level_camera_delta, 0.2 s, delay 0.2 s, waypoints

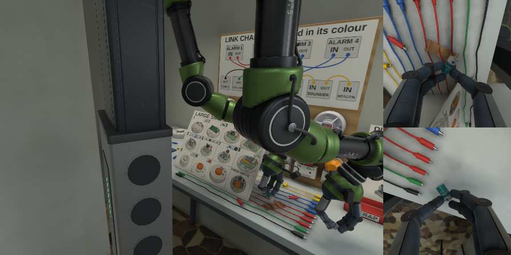R 404 408 482, 7 100 1, 97 -7 -22, 8, tips 0 -14 145, 12 14 147, -12 9 145. L 277 418 652, -2 99 12, -82 5 -57, 7, tips 0 13 145, 12 -14 147, -12 -8 145. Base. Camera 474, 0 27 96, 100 -1 0

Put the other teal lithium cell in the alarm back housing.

R482494500501501500492t500503499i500494498m500501500 L480493489500500500493t500496499i500507498m500500500
